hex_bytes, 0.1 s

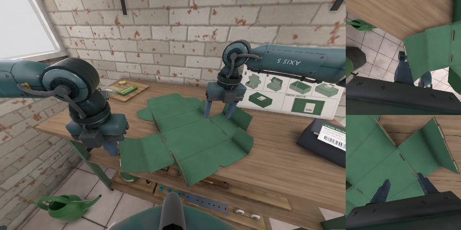R 171 269 348, -1 100 0, 100 1 1, 72. L -169 283 195, -1 100 2, 100 1 -1, 0. Base. Head 0 38. Camera 351, 0 62 79, 100 0 0

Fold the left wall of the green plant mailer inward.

7F370E8557E97FF7FD3337CD8F6879800800800FFF800800800800800
